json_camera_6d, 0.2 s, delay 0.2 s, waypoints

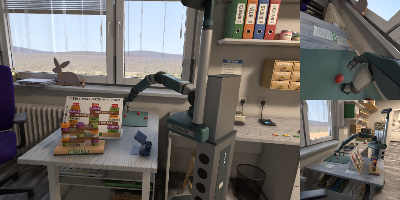R -228 101 1794, -8 98 20, -59 -21 78, 51, tips 15 14 124, 24 80 125, 7 80 125. Base. Camera 1341, 4 -97 -23
{"arm": {"position": [-0.228, 0.101, 1.794], "rotation": [-0.804, 0.052, -0.592, -0.589, -0.210, 0.781], "gripper": 0.051, "thumb": [0.015, 0.014, 0.124], "index": [0.024, 0.080, 0.125], "middle": [0.007, 0.080, 0.125]}, "base": [0.000, 0.000, 0.000]}

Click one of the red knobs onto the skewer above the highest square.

{"arm": {"position": [-0.229, 0.105, 1.795], "rotation": [-0.797, 0.052, -0.602, -0.598, -0.211, 0.773], "gripper": 0.051, "thumb": [0.015, 0.014, 0.124], "index": [0.024, 0.080, 0.125], "middle": [0.006, 0.081, 0.126]}, "base": [0.000, 0.000, 0.000]}
